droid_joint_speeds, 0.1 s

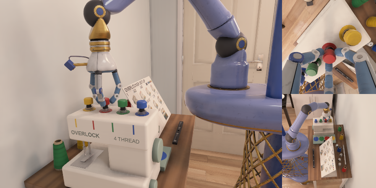R joints -36 36 7 89 -5 55 119, 450 336 276, 0 0 -100, 27 -96 0, 28, tips 0 -21 147, 19 12 147, -19 11 147. Torso joints 594. Base. Camera 161 794 414, 33 -92 -23, -94 -33 -4

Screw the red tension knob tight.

[0.30, 0.03, 0.45, 0.01, -0.35, 0.01, -1.88, 0.77, 0.000, 0.000, 0.000, 0.012, 0.008, 0.000, -0.011, 0.002, 0.003, 0.000, 0.000, 0.000, 0.00]
